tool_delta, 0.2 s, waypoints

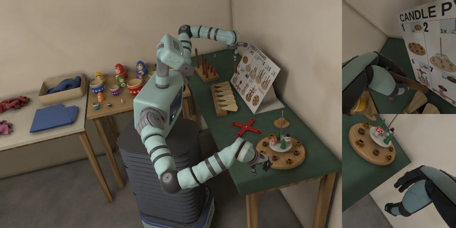R 217 955 885, -1 100 0, 91 0 41, 35, tips 12 15 104, 18 63 106, 4 63 105. L 268 866 1756, -1 100 -2, -17 -2 -98, 11, tips 12 -27 104, 19 -51 106, 4 -49 105. Base. Camera 1897, -9 57 82, 99 16 0

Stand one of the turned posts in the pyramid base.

R500500500500500500499t500500500i500500500m500500500 L527550499500500523489t501487496i499510497m500503499 B500500500
